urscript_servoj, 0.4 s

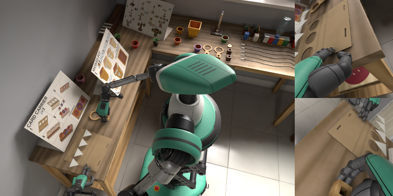R joints 41 26 -52 61 82 -63 -75, 490 -109 784, 0 -1 -100, 5 100 -1, 29, tips 15 24 124, 24 67 126, 7 68 125, -10 40 60, -21 39 55. L joints 34 39 -40 49 93 -65 -95, 471 328 750, 0 3 -100, -24 97 3, 49, tips 52 -87 76, 26 -142 98, 5 -159 95, -10 -38 59, -21 -38 55. Torso joints 353. Base. Camera 45 567 2153, 13 -54 -83, -97 -23 0
servoj([0.7188, 0.4460, -0.9150, 1.0616, 1.4393, -1.0909, -1.3083]) # right
rq_move(179) # right
set_thumb([0.015, 0.024, 0.124]) # right
set_index([0.024, 0.067, 0.126]) # right
set_middle([0.007, 0.068, 0.125]) # right
set_ring([-0.010, 0.040, 0.060]) # right
set_little([-0.021, 0.039, 0.055]) # right
servoj([0.5970, 0.6854, -0.6998, 0.8522, 1.6316, -1.1388, -1.6555]) # left
rq_move(126) # left
set_thumb([0.052, -0.087, 0.076]) # left
set_index([0.026, -0.142, 0.098]) # left
set_middle([0.005, -0.159, 0.095]) # left
set_ring([-0.010, -0.038, 0.059]) # left
set_little([-0.021, -0.038, 0.055]) # left
set_torso([0.353])
set_base([0.000, 0.000, 0.0000])

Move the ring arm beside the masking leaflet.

servoj([0.7082, 0.4741, -0.9123, 1.1256, 1.4248, -1.0840, -1.2447]) # right
rq_move(217) # right
set_thumb([0.017, 0.044, 0.119]) # right
set_index([0.023, 0.058, 0.123]) # right
set_middle([0.006, 0.058, 0.122]) # right
set_ring([-0.010, 0.041, 0.057]) # right
set_little([-0.021, 0.040, 0.052]) # right
servoj([0.6013, 0.6824, -0.7135, 0.8510, 1.6094, -1.1280, -1.6394]) # left
rq_move(173) # left
set_index([0.024, -0.132, 0.109]) # left
set_middle([0.003, -0.147, 0.110]) # left
set_little([-0.020, -0.037, 0.054]) # left
set_base([0.000, 0.000, -0.0003])
